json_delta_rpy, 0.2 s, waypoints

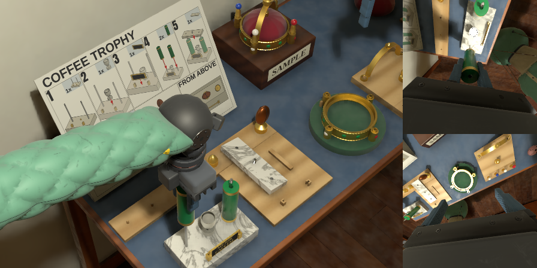R 743 -494 1096, 0 0 -100, 0 -100 0, 110. L 578 44 994, 1 0 -100, -97 -22 -1, 30. Camera 17 292 1935, 56 -28 -78, -44 -90 0

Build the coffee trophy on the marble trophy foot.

{"right": {"position": {"x": 0.2, "y": -0.4, "z": -0.4}}, "left": {"position": {"x": 0.6, "y": 0.4, "z": -45.5}, "rotation": {"roll": 0.0, "pitch": 0.1, "yaw": 0.0}, "grip": 0.00}}
